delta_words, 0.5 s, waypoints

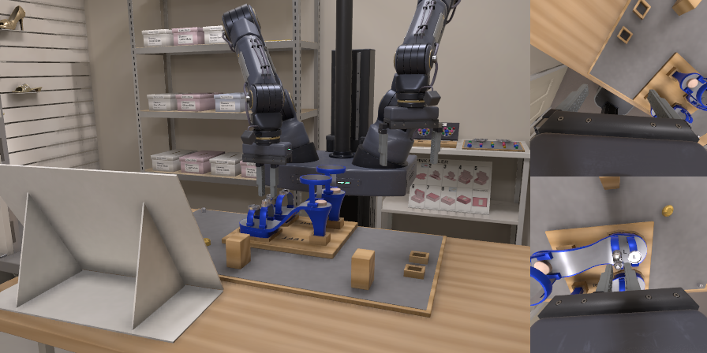R 1 286 1129, 0 100 0, -92 0 40, 20. L 327 205 1084, 0 100 0, -99 0 -11, 110. Base. Camera 1199, 0 22 98, 100 2 0

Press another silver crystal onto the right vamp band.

R left 53 up 17 away 36 tipaway 0 open 4 L right 0 B500500500
